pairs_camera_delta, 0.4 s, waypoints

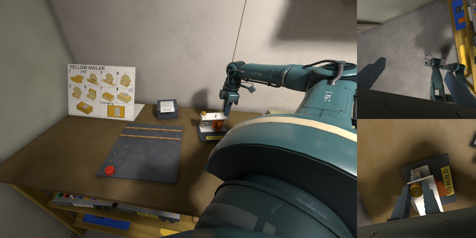R 235 -36 699, 0 80 60, -4 60 -80, 22. L -559 204 -35, 0 80 60, 67 -45 59, 110. Base. Head -48 37. Camera 501, 0 -80 -60

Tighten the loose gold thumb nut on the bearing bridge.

R: position x=+0 y=+1 z=+2 grip=+12 | L: position x=+1 y=-2 z=+1 rotation rx=-0.1 ry=+0.0 rz=+0.0 | base forward=+0 left=+0 turn_left=+0.0
